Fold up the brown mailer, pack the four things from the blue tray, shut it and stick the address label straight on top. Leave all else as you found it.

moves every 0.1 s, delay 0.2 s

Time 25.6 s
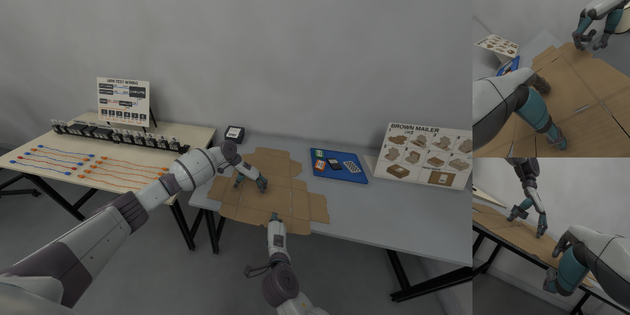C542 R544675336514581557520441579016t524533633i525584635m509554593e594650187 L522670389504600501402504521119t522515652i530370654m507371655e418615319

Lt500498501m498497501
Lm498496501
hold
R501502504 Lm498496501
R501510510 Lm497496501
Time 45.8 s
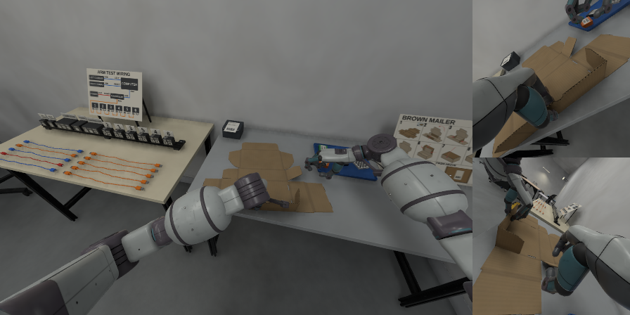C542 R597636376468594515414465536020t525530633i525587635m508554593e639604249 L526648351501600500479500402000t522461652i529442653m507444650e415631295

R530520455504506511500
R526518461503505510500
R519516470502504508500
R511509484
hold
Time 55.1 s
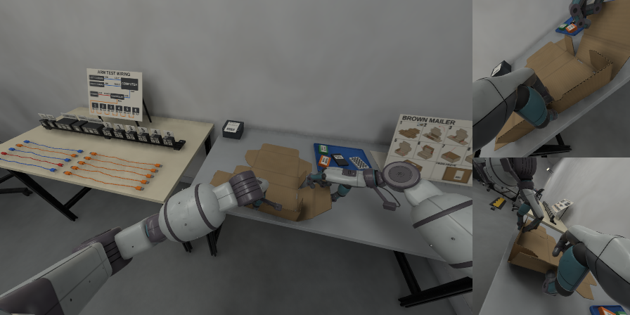C542 R582632355476596515419472552022t524529633i525587635m508554593e650600230 L526648351500600500463500407000t522459652i529442653m507442651e410629296

R460491511494500491500e488495539
R461497511496500493500t501502500e485498536
R465500510497500494500e484500531
R477501506498500497500t501503499
R492497502
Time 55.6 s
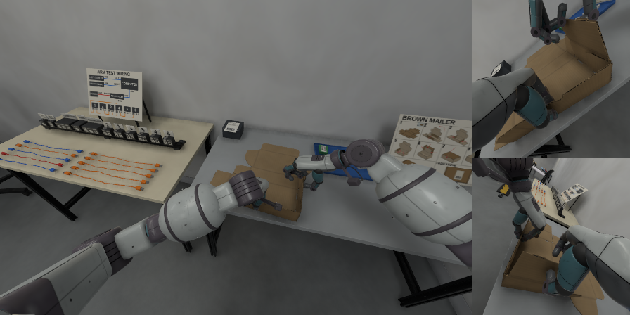C542 R563628360492600505416490554024t523527635i525587635m508555594e643597249 L526648351500600500463500407000t522459652i529442653m506442651e410629296

R510479498
R519462496500501500500t501503499 Lt502479493i500513493m500503498
R512468494500507500500 Lt501492498i500505498m500501499
R501487492499514500500 Lt500501500i501500500m500499500
R495499490499518500500t500499500 Li501500500
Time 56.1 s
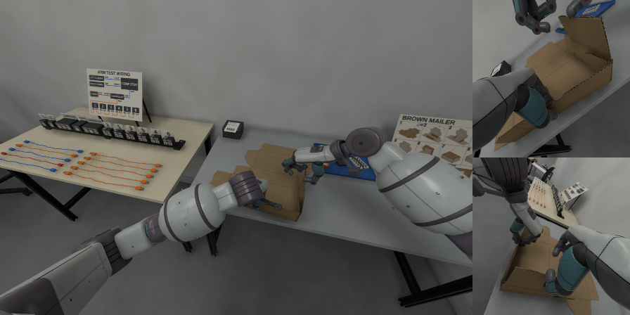C542 R565617359493600505418491557020t524531633i525587635m508554593e646593249 L526648351500600500463500407000t521459652i528441653m506442651e410629296

R495500490499519500500 Li500499500
R494499490499519500500t500498501 Lt500500499m500499501
R494500490499518499500 Lt500502500i499497500m500497501
R494499490500518499500 Lt500505500i500489500m500489501
R494499490500518499500e500503496 L499497500t500509500i500480500m500484501
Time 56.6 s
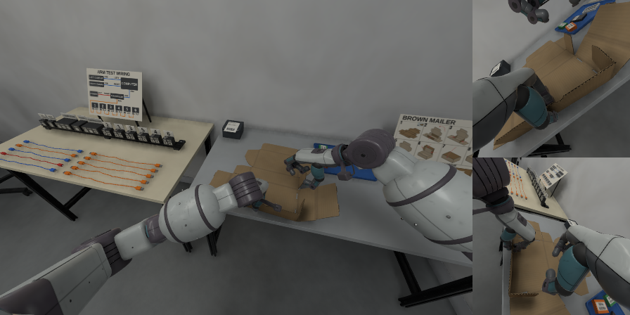C542 R562616353496600505445494583021t524530633i525587635m508554593e648594244 L526650350500600500463500407004t521463652i528439653m506439652e410629295

R494500490499519499500 L498479496t500510501i501480501m500484502e499493509
R494499490499519499500 L495460493500501500500i501486501m500486502
R493500489499518499500 L492454493502506499500t500503501i501494501m500491502
R494500490499517499500 L488460492503511498500t500499500
R496500494500511499500 L480467493504515497500
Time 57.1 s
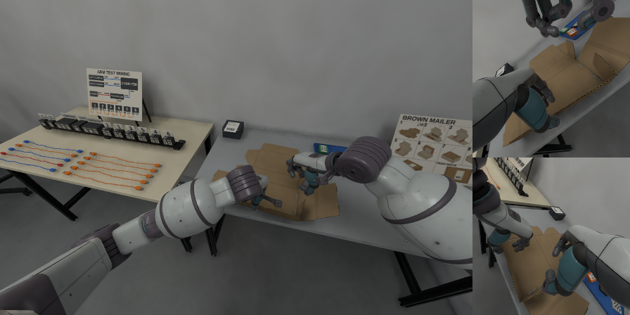C542 R559615348498600505473495596021t524529634i525587635m508554593e646597243 L524637348501600501459502409036t521474653i529416654m506418654e408625299

R498500498 L472475495504517496500t500498500
L465485497504518496500t500498500
L461491498504518496500t500497500e435467480
L460494499504517495500t500497500
L463496499504516495500
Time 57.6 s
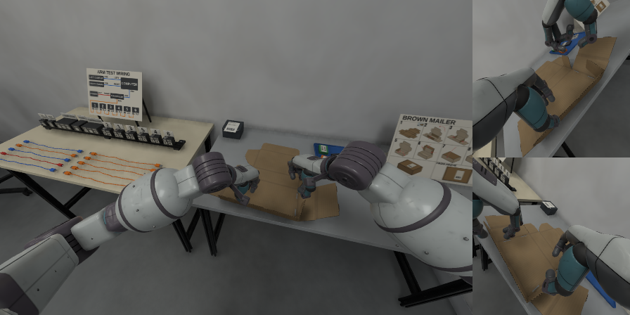C542 R559615346499600505482495598021t524529634i525587635m508554593e645599244 L508624346508599510432513428034t521470653i530416655m506416654e383612294

L477498499502510497500
Lt500499500
L500501501
hold
hold
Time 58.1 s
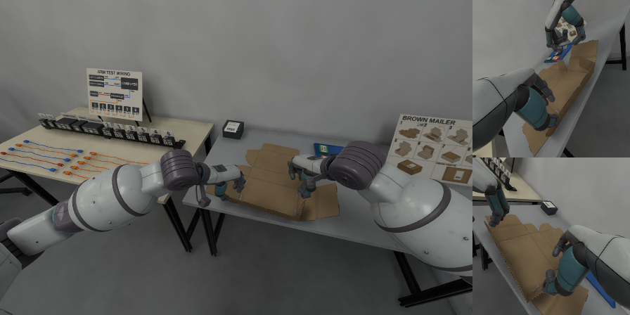C542 R559615346499600505482495598021t524529634i525587635m508554593e645599244 L500623346513598511425517436032t522469653i530416655m506416654e367602288

hold
R499499499 L499500500
R498499499 L499500500
L499500500
hold
